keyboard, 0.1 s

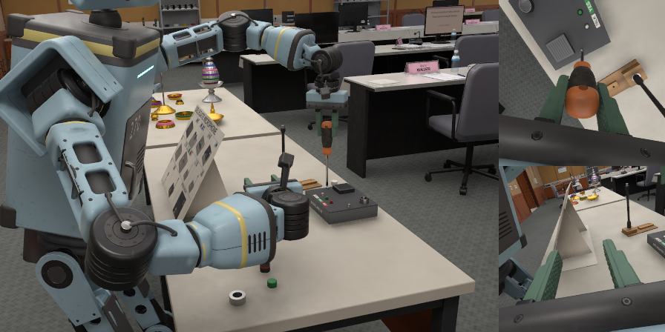R 10 387 1009, -23 5 97, 97 0 23, 50. L 213 387 1396, 2 100 1, -91 1 42, 32. Base. Camera 608, -1 33 94, 100 4 0

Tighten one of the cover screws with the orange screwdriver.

L> d1 f1 q10 x31
